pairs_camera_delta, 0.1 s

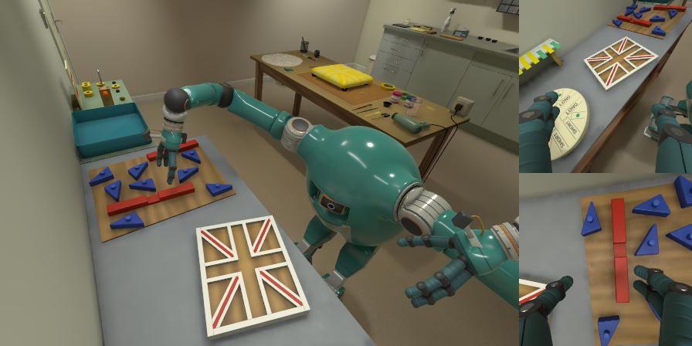R -305 -10 869, -29 85 45, -47 -53 70, 86, tips 0 -55 146, 12 48 147, -12 48 147. L 298 184 526, -76 43 49, 31 -42 85, 126, tips 0 75 145, 12 -74 147, -12 -74 147. Base. Camera 709, 5 -78 -63

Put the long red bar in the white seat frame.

R: position x=-24 y=+20 z=+31 rotation rx=+6.1 ry=+5.0 rz=-5.6 grip=-17 thumb thumb_x=+0 thumb_y=+8 thumb_z=+0 index index_x=+0 index_y=-11 index_z=+0 middle middle_x=+0 middle_y=-11 middle_z=+0 | L: position x=+0 y=+0 z=+0 | base forward=+0 left=+0 turn_left=+0.0
